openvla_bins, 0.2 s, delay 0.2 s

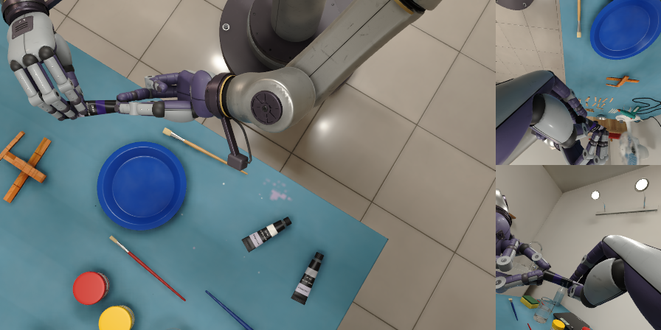R -257 -89 714, 40 84 36, 9 36 -93, 2, tips 17 38 137, 23 57 137, 6 57 137, -12 54 132. L -185 -91 727, -100 8 -6, 8 32 -94, 8, tips 16 -35 136, 23 -60 138, 6 -59 137, -11 -27 72. Camera 1683, 0 -17 -99

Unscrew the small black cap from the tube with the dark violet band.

128 128 128 128 128 128 0 128 128 128 128 128 128 128 128 128 128 128 128 129 128 128 171 125 130 0 129 125 127 128 129 128 128 129 127 128 128 128
